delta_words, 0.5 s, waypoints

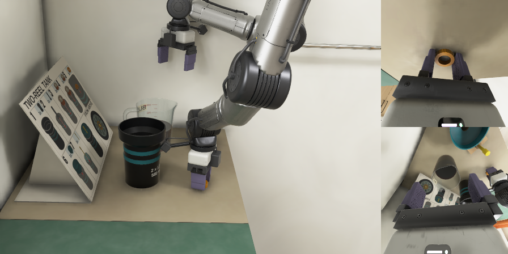R -29 370 1330, -4 100 0, 79 2 -62, 94. L 56 620 1047, 0 100 0, 31 0 95, 39. Base. Camera 637, 2 40 91, 100 -4 0

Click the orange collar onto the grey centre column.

L left 12 up 56 away 1 close 10 B500500500
